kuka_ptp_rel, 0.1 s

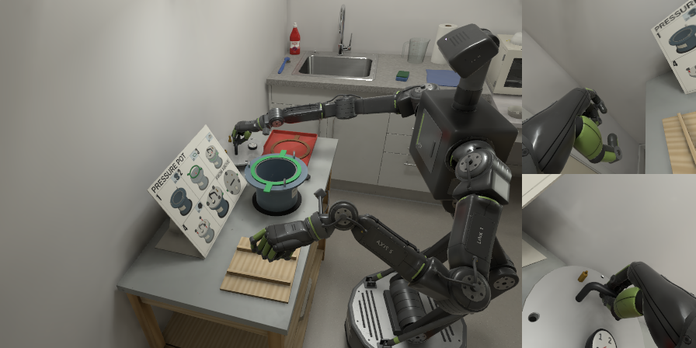R joints 66 35 -62 42 45 -22 25, 766 -396 82, 44 -4 -90, 89 -10 45, 0, tips 16 46 122, 24 51 125, 5 43 120, -10 40 59, -21 40 54. L joints 40 58 -25 107 32 -63 40, 595 381 219, 44 8 -89, -88 -14 -45, 24, tips 17 -20 106, 17 -74 108, 6 -44 74, -10 -40 66, -22 -39 59. Torso joints 456. Base. Camera 543 979 910, 7 -81 -59, -100 -5 -5

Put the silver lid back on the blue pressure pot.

R: PTP_REL {A1 1.52, A2 1.47, A3 0.18, A4 3.32, A5 -0.53, A6 -3.23, A7 1.25}
